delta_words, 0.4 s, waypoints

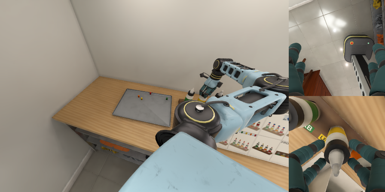R 437 469 505, 1 100 0, 83 0 55, 38, tips 18 -27 131, 19 27 131, -19 27 131, -19 -28 131. L -527 361 -126, 0 100 0, 58 0 81, 112, tips 19 66 131, 19 -66 131, -19 -66 131, -19 66 131. Base. Head -54 44. Camera 626, 0 70 72, 100 0 0

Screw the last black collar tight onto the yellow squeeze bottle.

R right 0 ccw 1 close 10t500504500i500494500m500495500r500506500 L right 0 B500500500 E501500
